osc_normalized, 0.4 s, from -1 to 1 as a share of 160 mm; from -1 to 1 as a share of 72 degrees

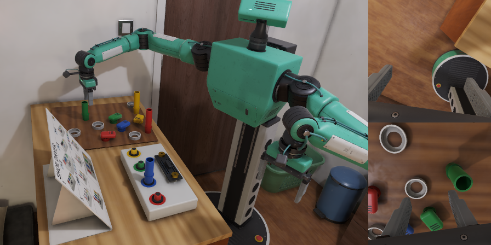R 480 -607 148, -2 0 -100, -21 -98 1, 56. L 453 397 281, 0 0 -100, 0 -100 0, 110. Base. Camera 1152 627 833, -65 -58 -49, -70 70 11

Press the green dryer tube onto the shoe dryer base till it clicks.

[-0.049, -0.333, -0.105, 0.004, 0.002, 0.008, -0.02, 0.000, -0.003, 0.001, 0.000, 0.000, 0.000, -1.00, 0.000, 0.000, 0.000]
